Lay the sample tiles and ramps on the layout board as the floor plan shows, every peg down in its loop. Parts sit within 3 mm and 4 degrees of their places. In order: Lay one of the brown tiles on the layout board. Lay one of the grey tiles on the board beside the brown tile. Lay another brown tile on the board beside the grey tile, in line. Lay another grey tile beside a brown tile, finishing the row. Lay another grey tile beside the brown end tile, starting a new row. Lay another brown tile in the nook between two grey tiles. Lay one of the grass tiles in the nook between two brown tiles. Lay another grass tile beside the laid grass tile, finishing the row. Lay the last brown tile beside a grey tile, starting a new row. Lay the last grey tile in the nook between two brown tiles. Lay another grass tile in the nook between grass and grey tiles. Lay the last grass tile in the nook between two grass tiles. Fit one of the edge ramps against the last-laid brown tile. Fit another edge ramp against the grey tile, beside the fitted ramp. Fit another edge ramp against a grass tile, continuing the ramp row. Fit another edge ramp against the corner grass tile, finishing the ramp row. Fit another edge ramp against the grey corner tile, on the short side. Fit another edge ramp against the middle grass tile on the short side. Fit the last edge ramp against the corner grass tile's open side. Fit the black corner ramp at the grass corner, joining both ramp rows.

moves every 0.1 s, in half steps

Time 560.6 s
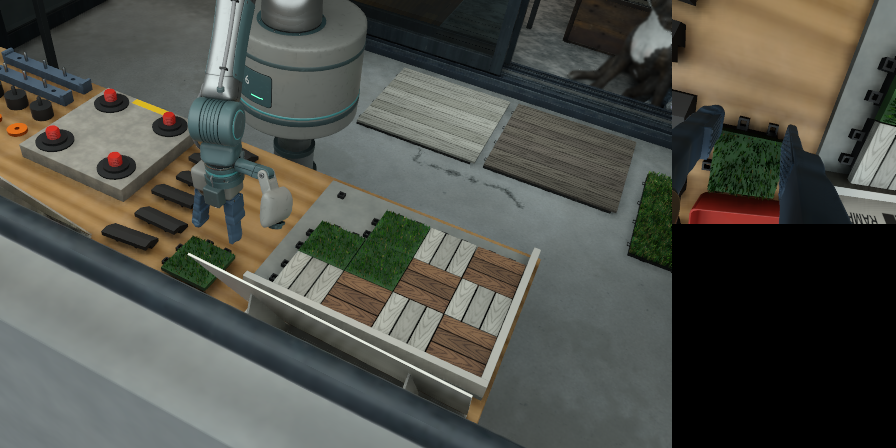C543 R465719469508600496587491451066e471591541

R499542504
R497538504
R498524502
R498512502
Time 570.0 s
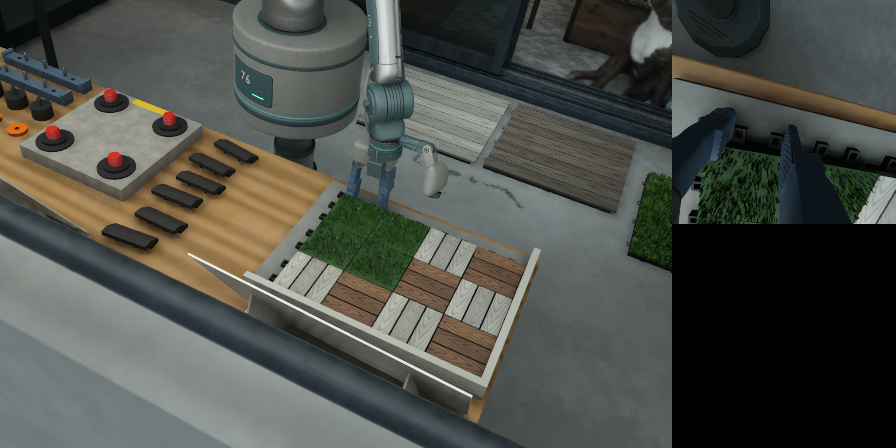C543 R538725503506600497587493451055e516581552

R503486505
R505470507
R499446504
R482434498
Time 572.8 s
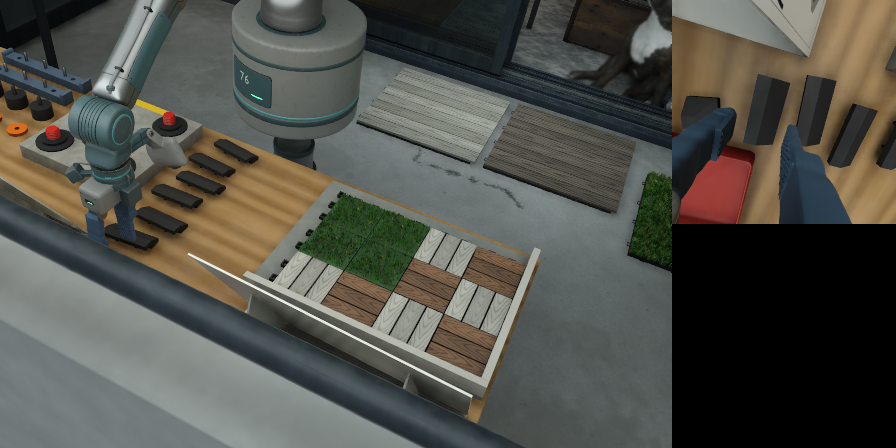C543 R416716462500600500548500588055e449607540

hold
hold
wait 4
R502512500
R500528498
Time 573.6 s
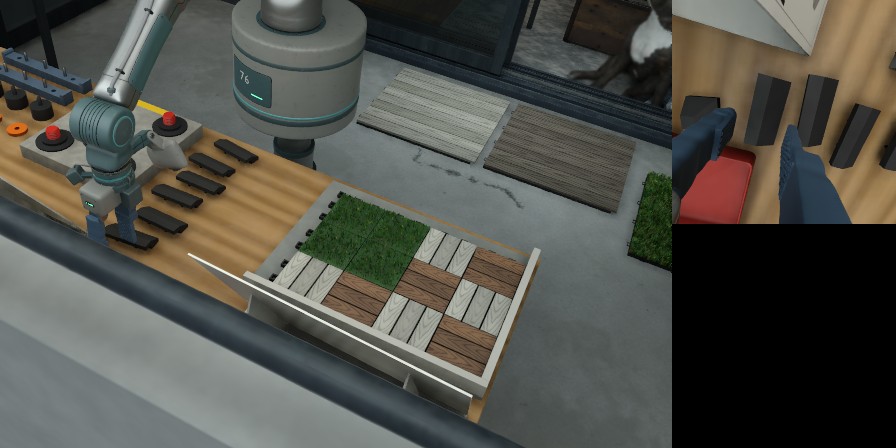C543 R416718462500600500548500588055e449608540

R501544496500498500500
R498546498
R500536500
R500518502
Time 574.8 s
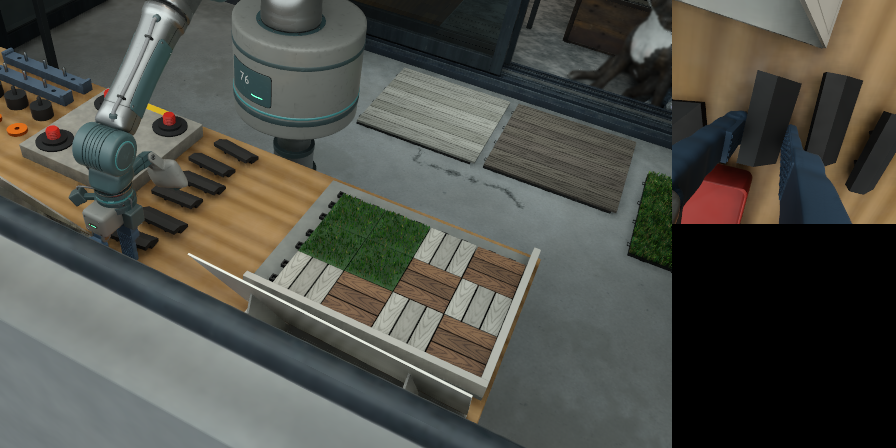C543 R416728460500600500548500588042e448617537

R499496504500500500490
R501496504
hold
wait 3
R499482504
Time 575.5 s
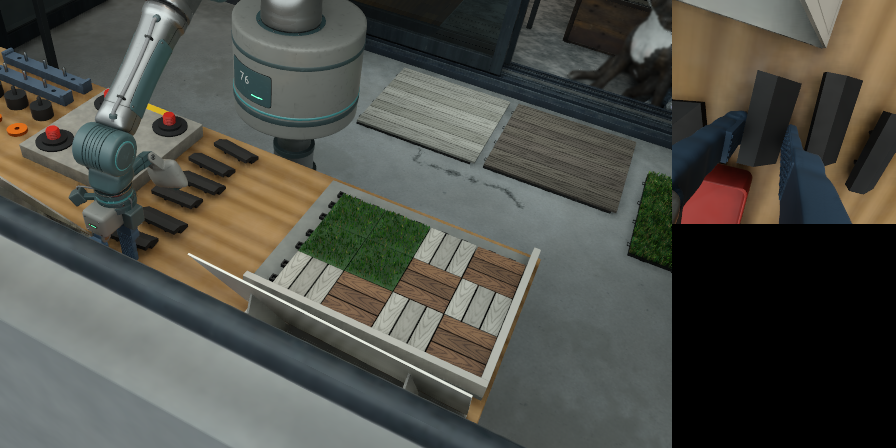C543 R416728460501600500548499588042e448617537

R501462504
R505428503
R515404505
R539398510498500502500
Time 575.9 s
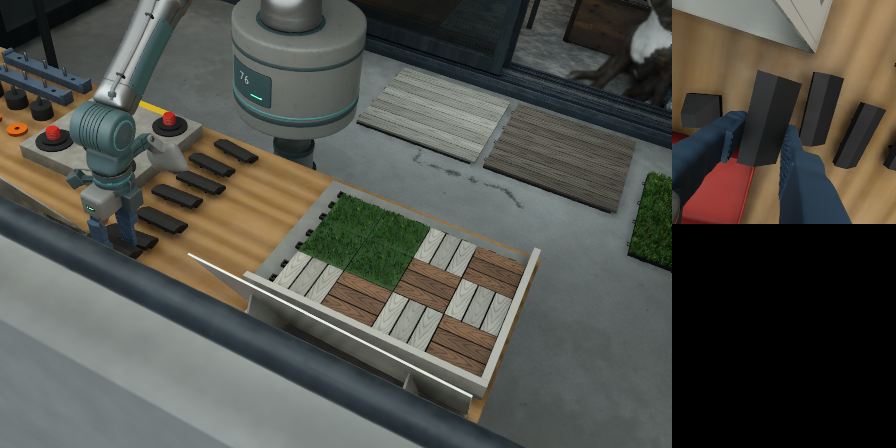C543 R417715461500600500548500588042e450608539

R563414513
R583446515498500502500
R595480517498500502500
R613500519496500501500
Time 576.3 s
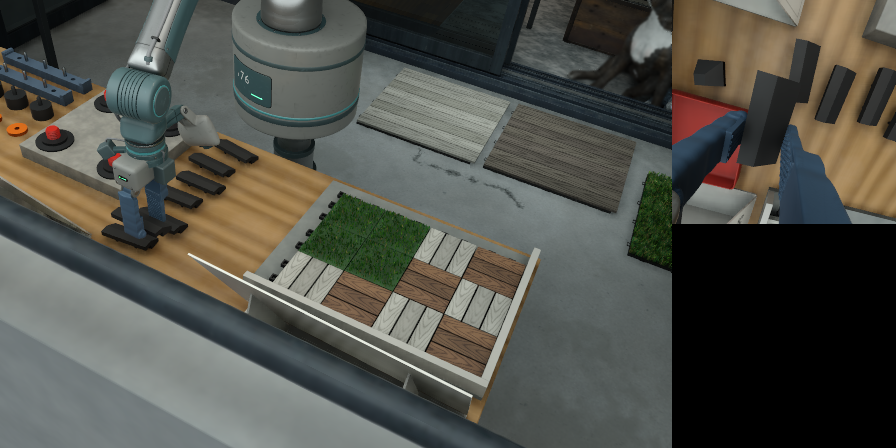C543 R434704463499600497548503588042e459592543

R627502519495500503500
R636502521493498503500
R636504521493498503500
R636506521493500503500
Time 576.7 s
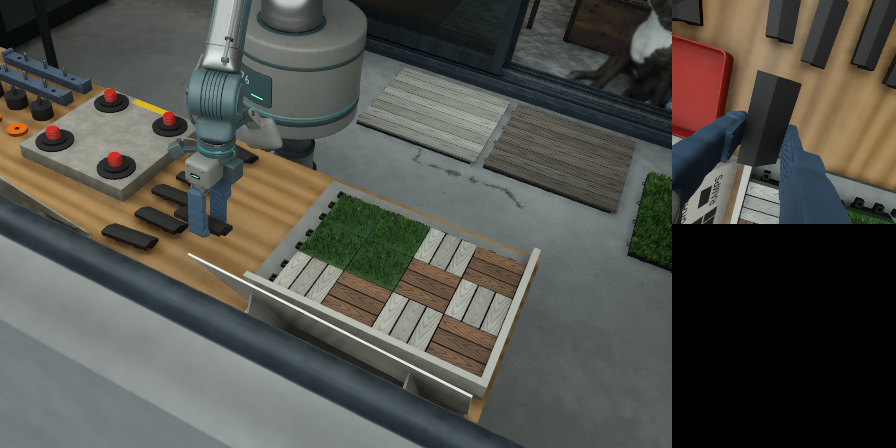C543 R461705466496600493547508588042e474583545

R637506519493500503500
R637506519494500501500
R637504519494500501500
R635504521493500503500
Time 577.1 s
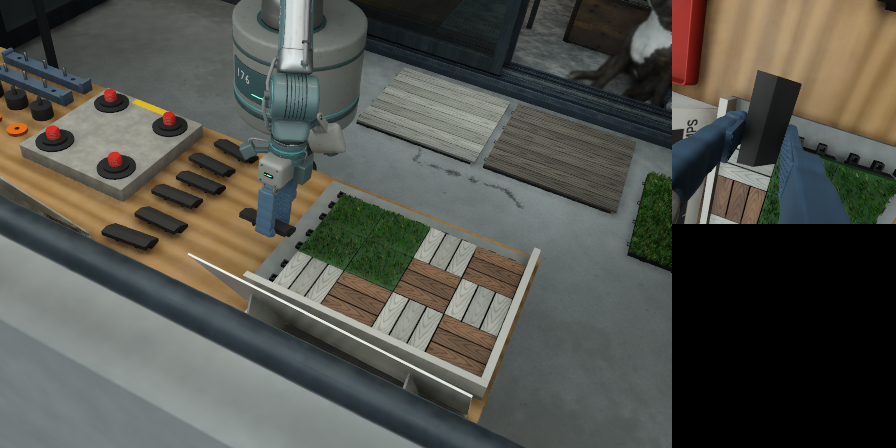C543 R490707470493599488547514587042e491580547

R636506521493498503500
R637506519493498503500
R637506519493500503500
R637506519491500502500
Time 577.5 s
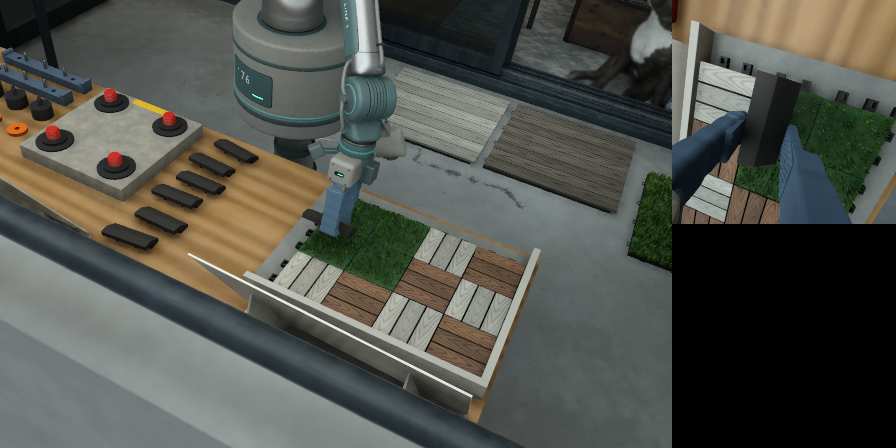C543 R519709473490598483546519586042e508580550

R636506521491498502500
R636504521493498503500
R637504519494500501500
R635506519493500503500
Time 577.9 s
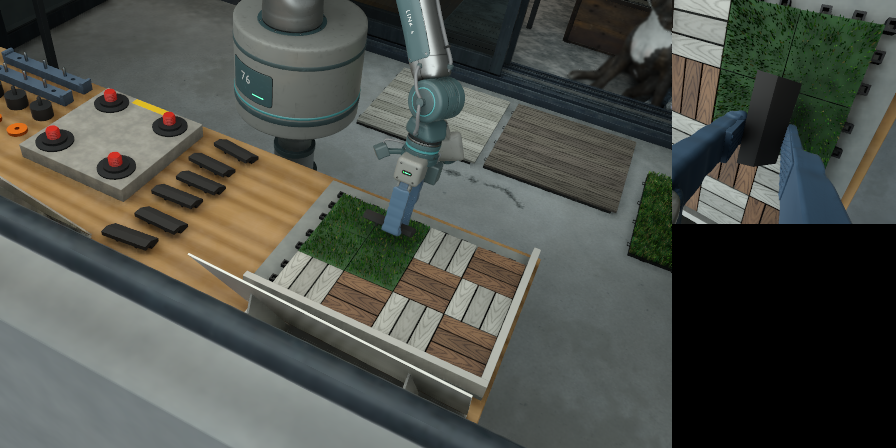C543 R545710476488597479546524586042e524585553

R635506519491498502500
R636506521491498502500
R636506521491500502500
R637506519493500503500
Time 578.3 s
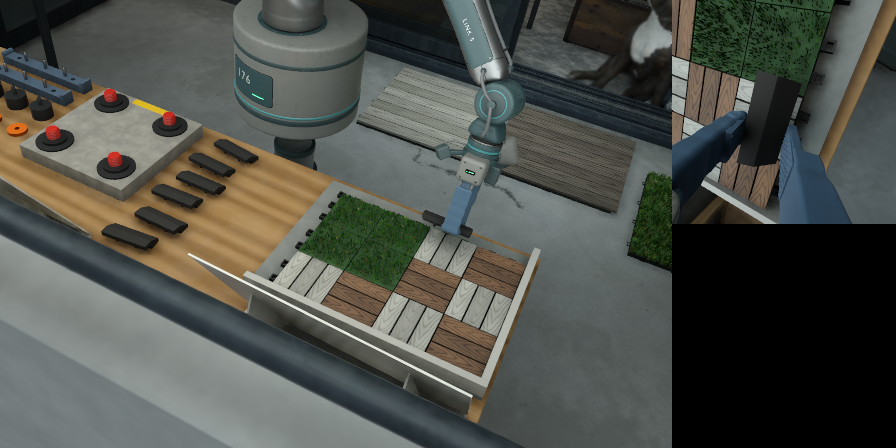C543 R577713480485595473545531584042e541594557

R635508519494498501500
R623512519
R603516517496500499500
R567522511498500500500
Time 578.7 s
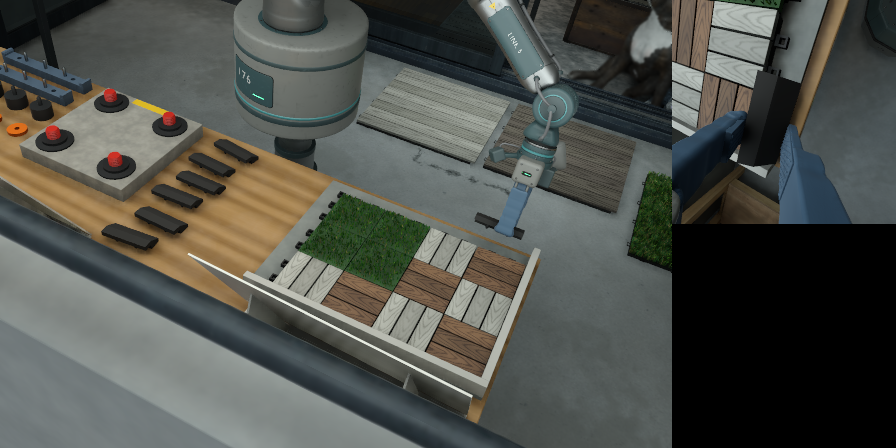C543 R603715483484594471544533583042e554609561

R533524507
R508514502
hold
R498498502
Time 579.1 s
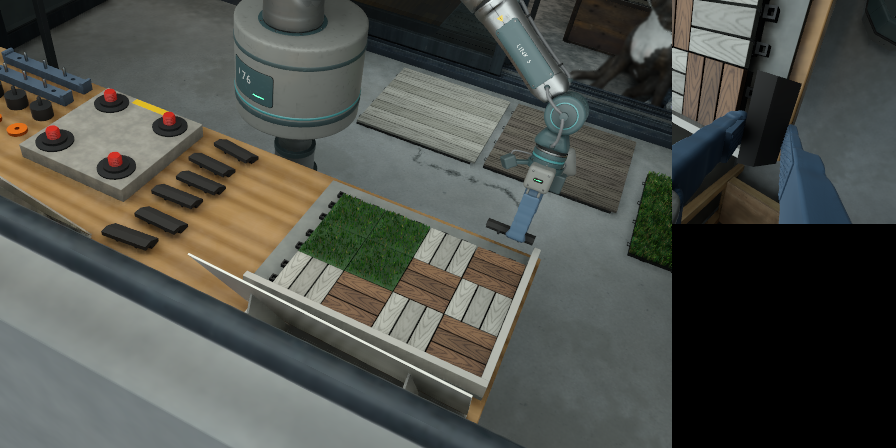C543 R608719483484594470544534583042e557614561

hold
R498498502
R493498494
R488502487
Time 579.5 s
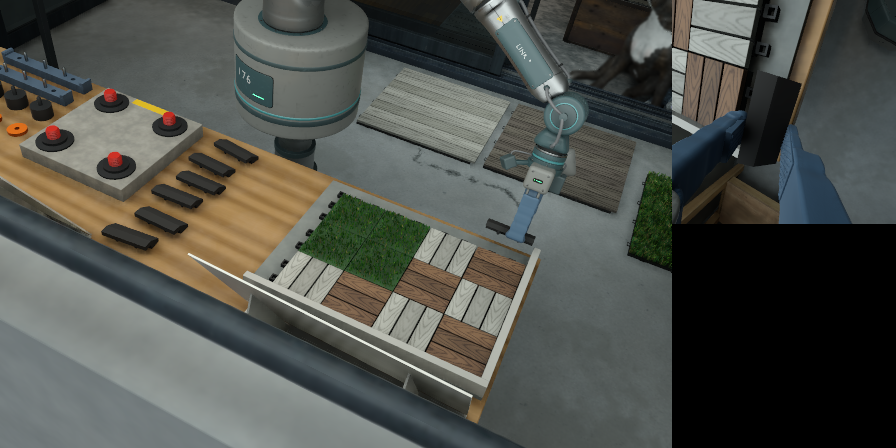C543 R608719483485594470544534583042e557615561

R486510477
R487516473
R490516480
R494512489500500498500
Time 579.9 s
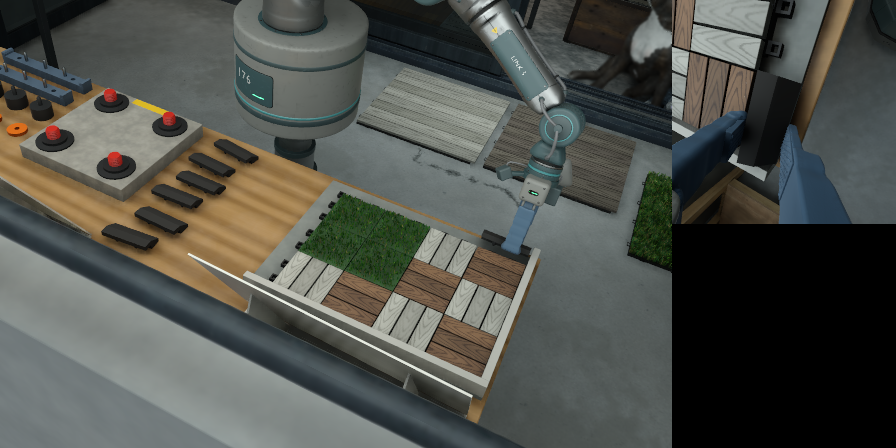C543 R605723478484594471544533583042e556620558

R499506496
R500504500500500500511
hold
hold
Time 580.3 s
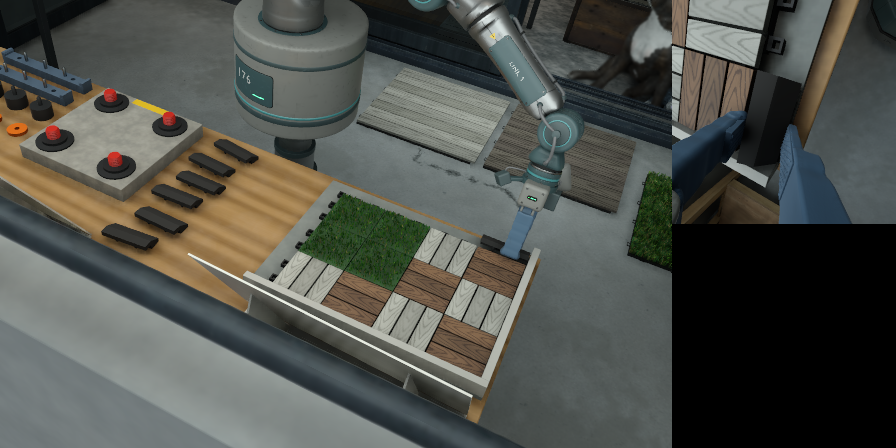C543 R605724477485595471545533583044e556622557

R498496502
hold
hold
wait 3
R497496504
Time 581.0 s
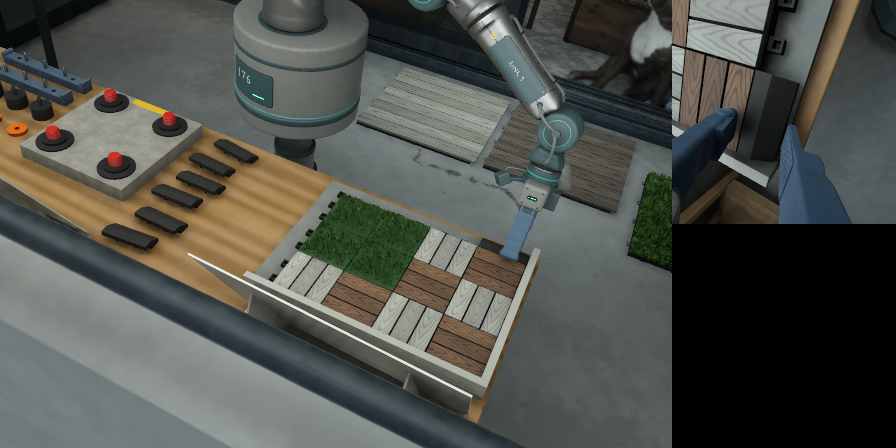C543 R605724477485594471544533583053e556622557

R495496503
hold
hold
hold
R501484504
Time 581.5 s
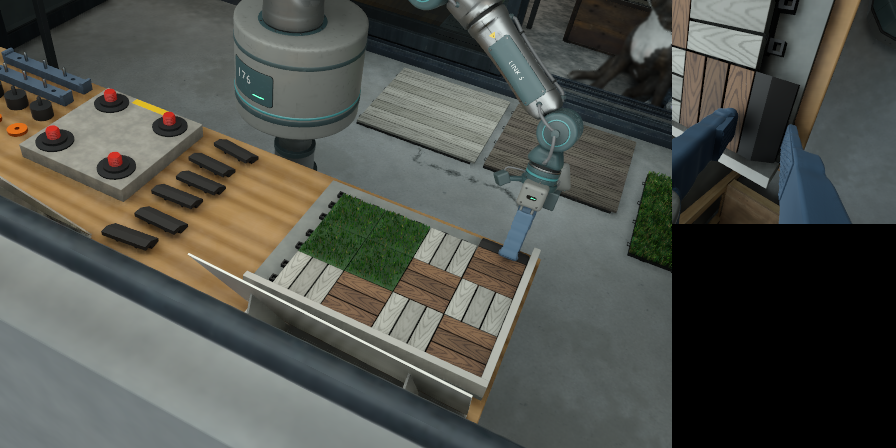C543 R605724477485594471544533583053e555621557

R501468506
R492450509
R478444510
R446450516
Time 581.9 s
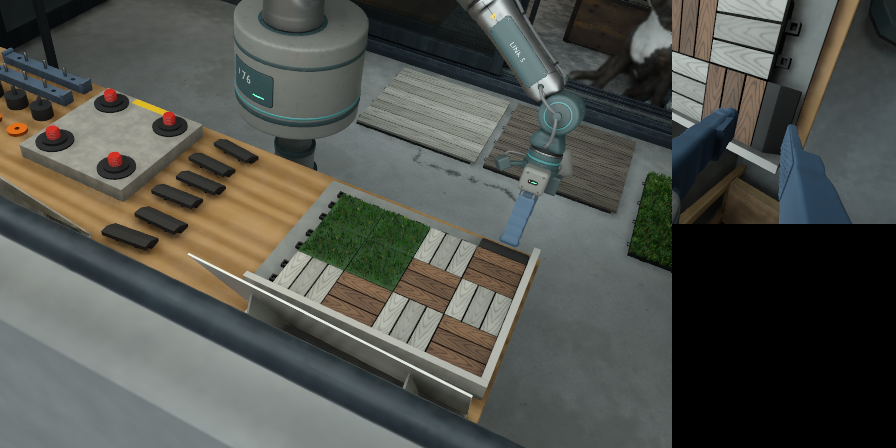C543 R602714478485594470544533583053e554613559

R415464526502500498500
R396478532504500499500
R389486533505500497500
R389496533507500497500
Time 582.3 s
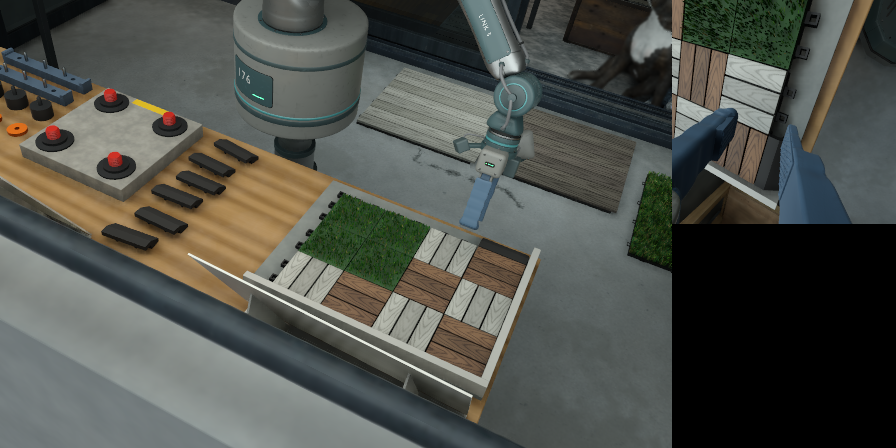C543 R580711485487595472544530584053e544593560

R389498533509502498500
R389500533509502498500
R389498535507502497500
R389498535507500497500
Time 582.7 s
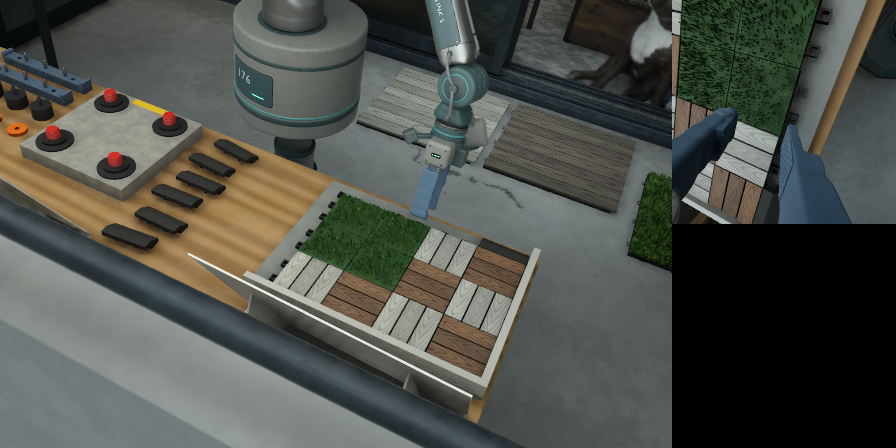C543 R557711492490597477546525585053e531581560

R389498535508500500500
R389500533508502500500
R389500533509502498500
R389500535507502497500
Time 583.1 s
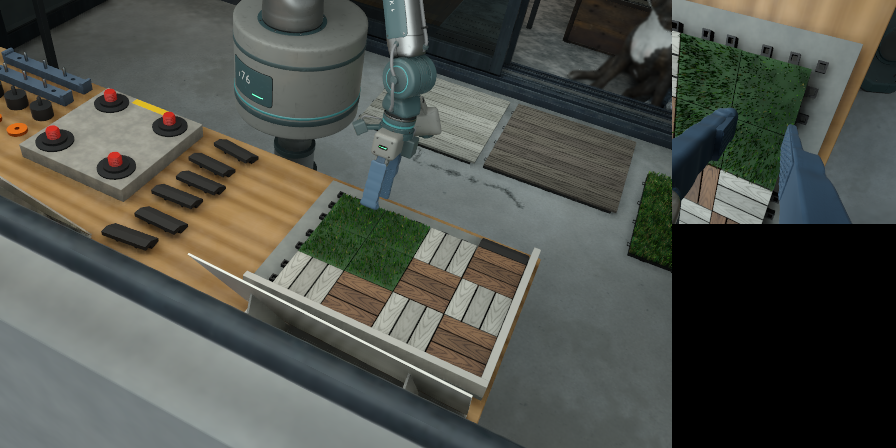C543 R534712498492598483546519587053e518573560

R391498535507500497500
R391498535507500497500
R391498533507502497500
R389500535509502498500
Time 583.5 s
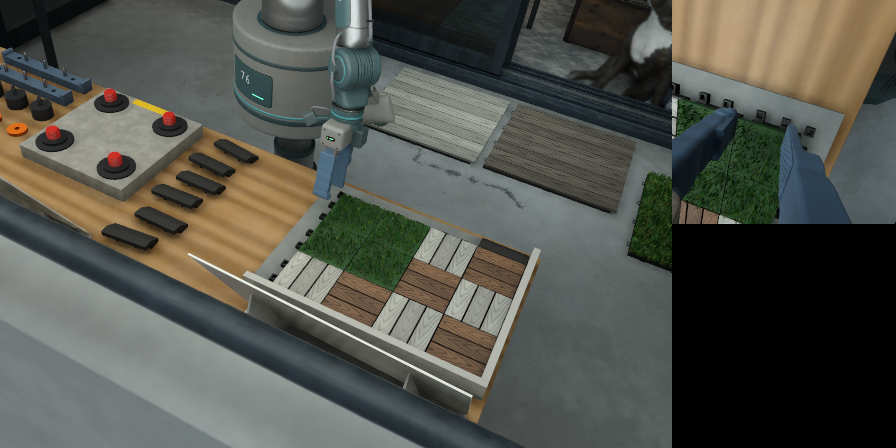C543 R511712505495599487547514587053e505568560

R391500535508500500500
R391500535506500499500
R391498533507502497500
R389498533507502497500
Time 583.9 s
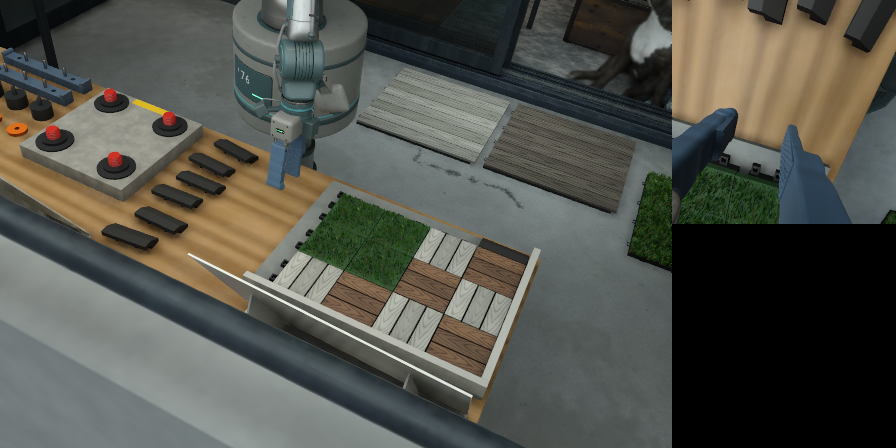C543 R488713512497600492548508587053e490565560

R389500533507500497500
R391500535506500499500
R391500535506500499500
R391500533506500499500
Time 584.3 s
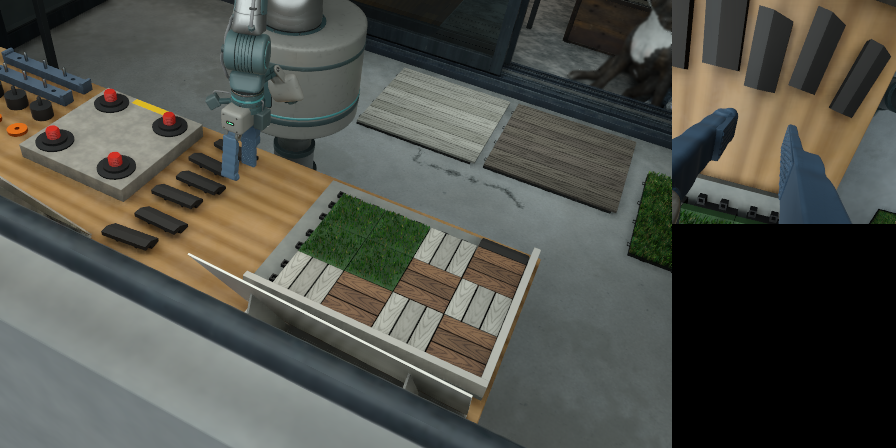C543 R464714519499600497548503588053e475564562

R391500533506500499500
R396500532504502499500
R407500528
R433506521502500502500
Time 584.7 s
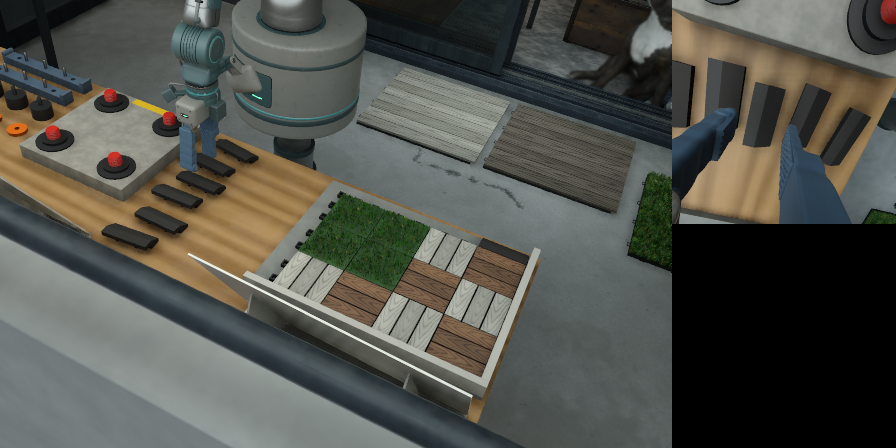C543 R444714525501600499548500588053e461565565

R463512513
R487510505502500502500
hold
hold
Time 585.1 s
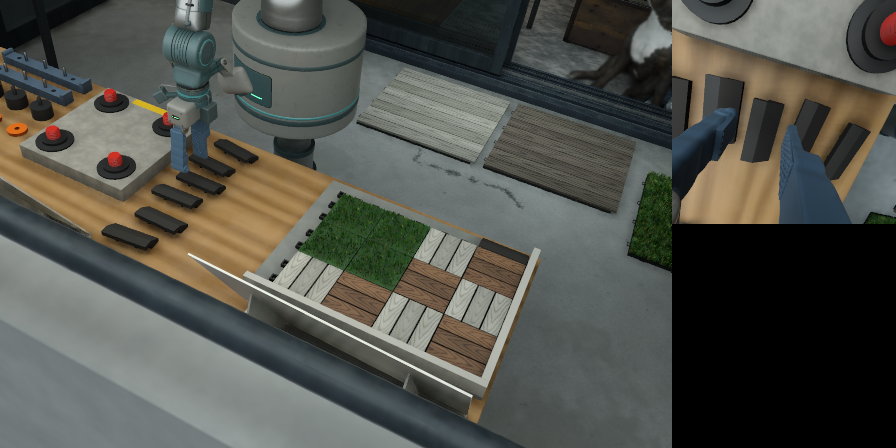C543 R441716526500600500548500588053e457567564

hold
hold
hold
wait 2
R509500496
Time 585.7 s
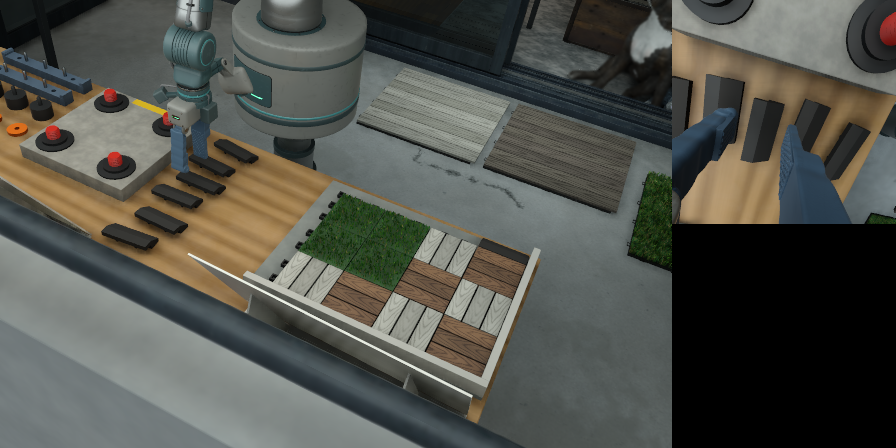C543 R441716526500600500548500588053e458567564

R518500489500498500500
R524502484
R521500486
R511500494
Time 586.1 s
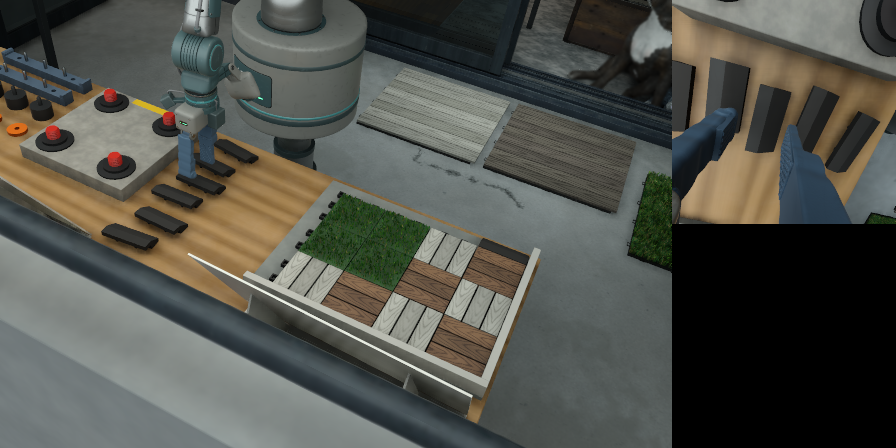C543 R445717522500600500547500588053e460568562

R504498501
hold
hold
R495504505500498500496
R488514508
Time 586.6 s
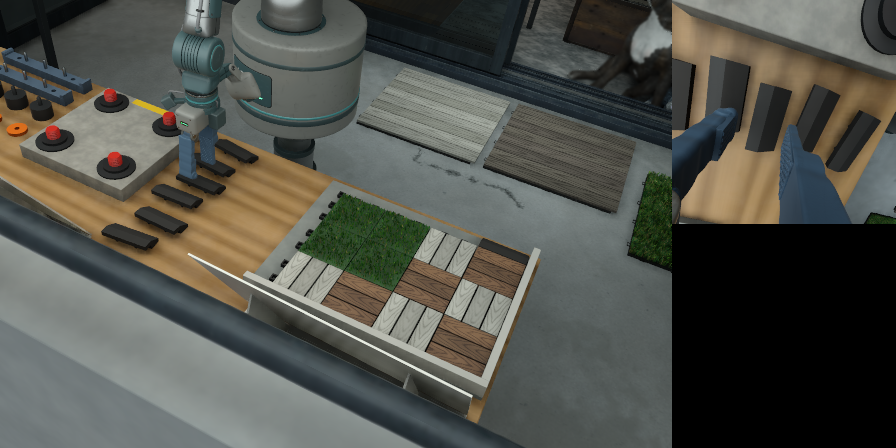C543 R445717522500600500547500588053e460568562

R479528512
R477538514
R484538511
R493530505498500500500
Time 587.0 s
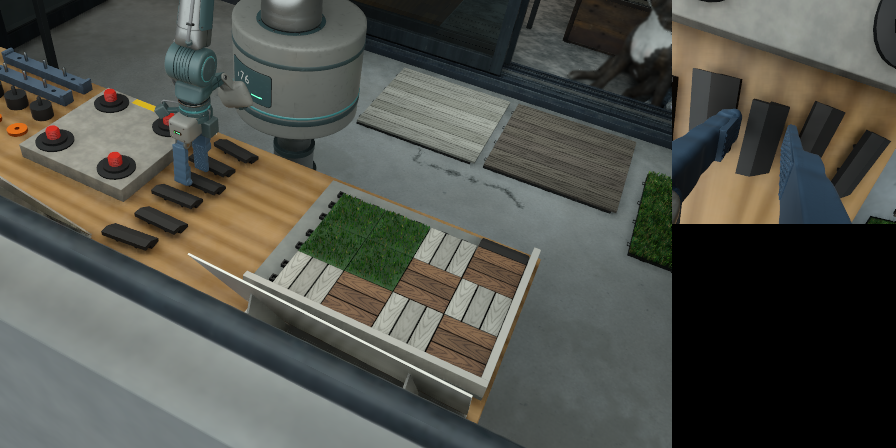C543 R441725524500600501547499588049e456573558

R497520504
R499512504
R500504502
hold
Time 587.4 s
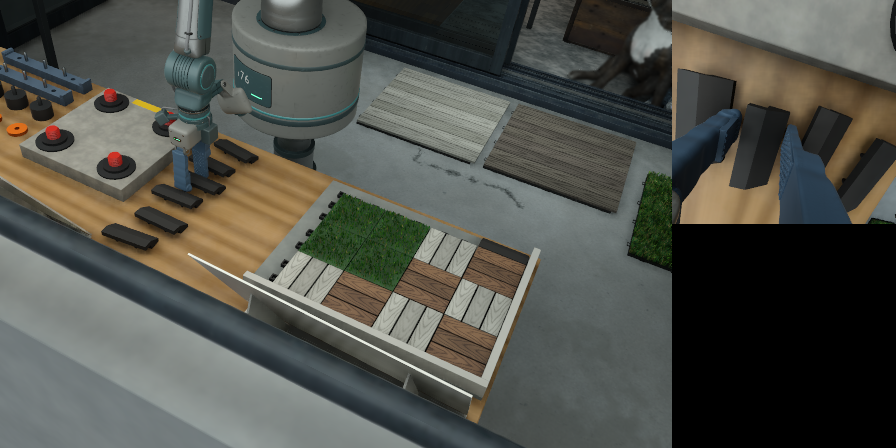C543 R441728525500600500547500588049e454576556

hold
R500496502500500500460
R500496502500500500460
R500498502500500500460
hold
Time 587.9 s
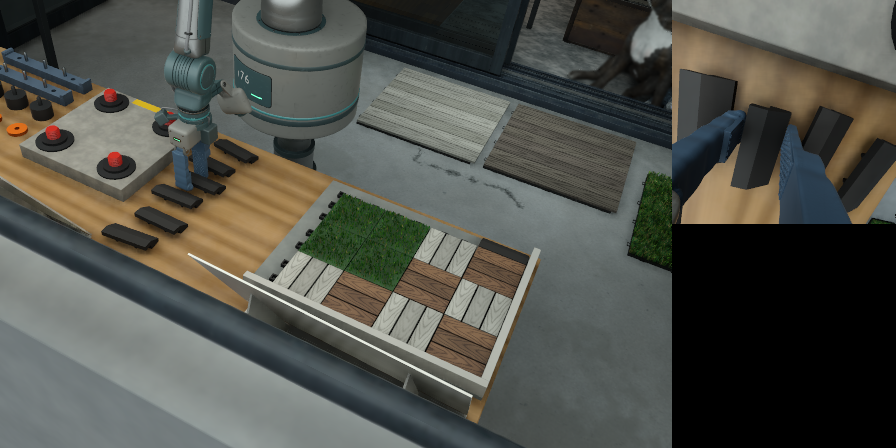C543 R440728524500600500547500588044e454576556

R501498504500500500490
R501498504500500500490
R502498502500500500490
R500498502
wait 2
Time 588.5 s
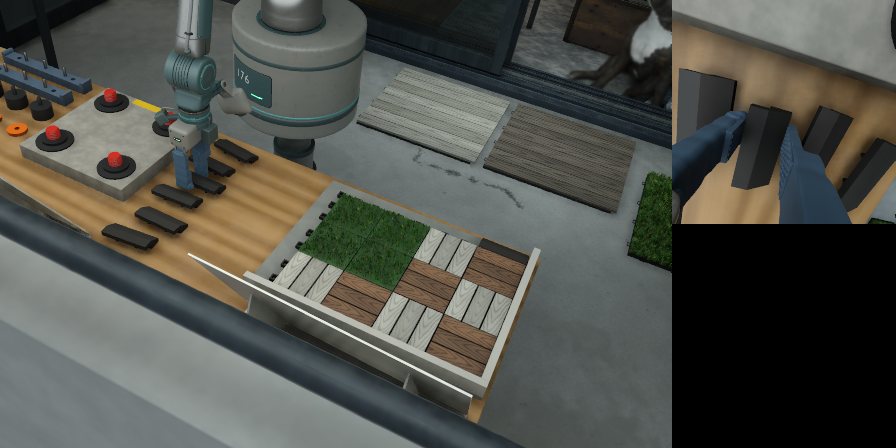C543 R440728524500600500547500588042e454576556

hold
hold
R500484502
R502468502
R508448502
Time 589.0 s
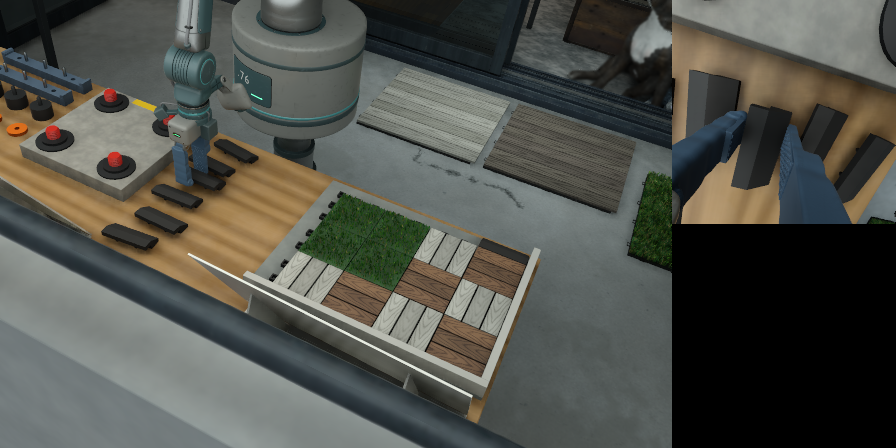C543 R441724524500600500547500588042e455574558

R520436500
R552438494498500502500
R582452488
R603470486496500501500
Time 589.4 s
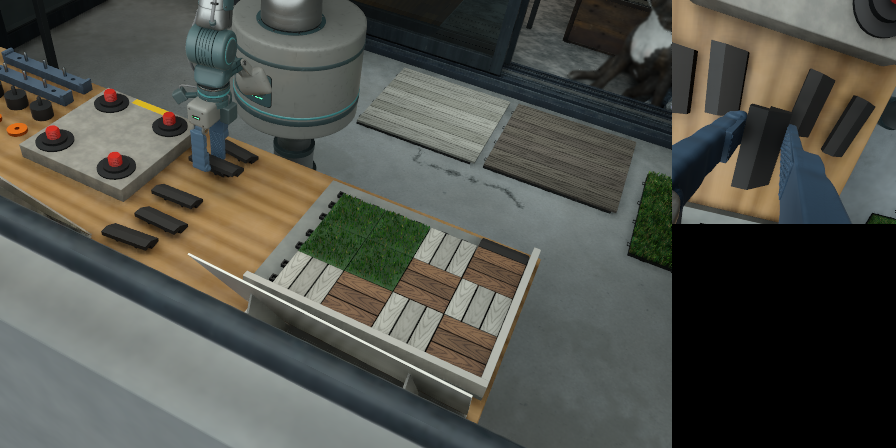C543 R453713522499600499547502588042e465565564

R607482485496500501500
R609488483493500503500
R609492483491498502500
R611496484491498502500
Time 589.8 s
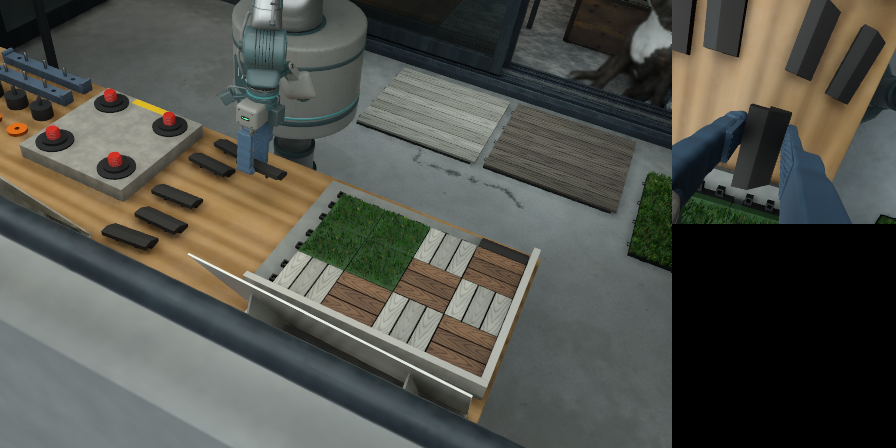C543 R476711518496600494546507588042e480562564

R611498484491500502500
R611498484492500500500
R611498486492500500500
R609498485491498502500
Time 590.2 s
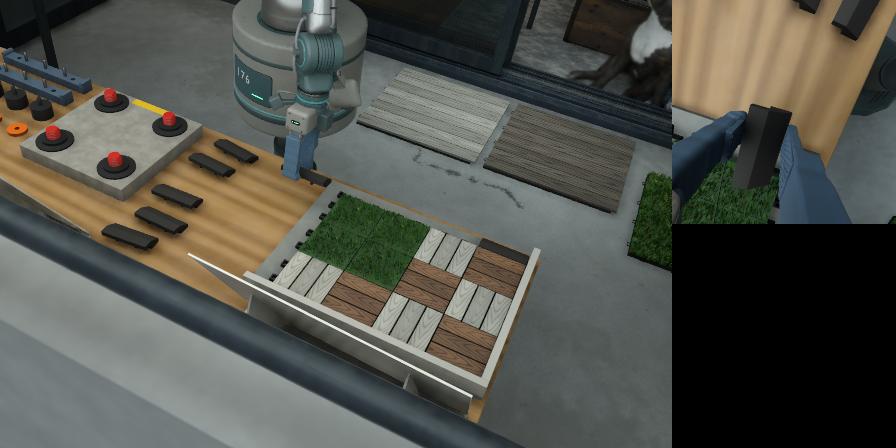C543 R499711514493599488546513588042e495563564

R611498484491498502500
R611498484491500502500
R609498483491500502500
R609498483491498502500
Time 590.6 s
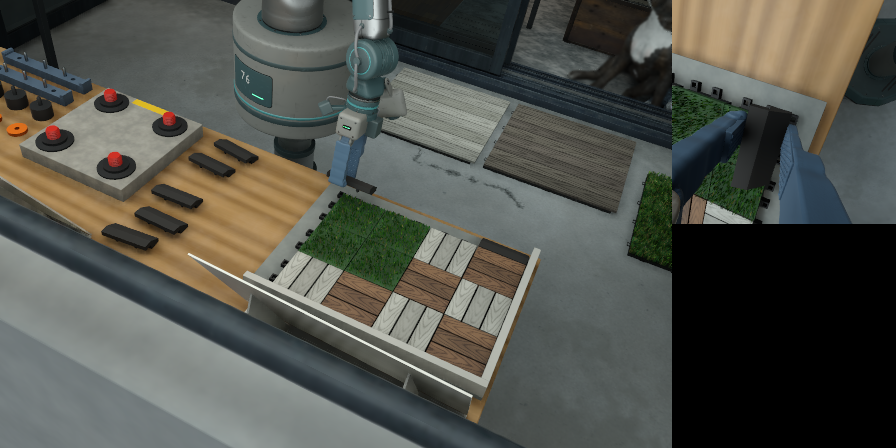C543 R523711510490598483545520587042e510565565

R609498485491498502500
R609498485491500502500
R609498485491500502500
R609498483491498502500
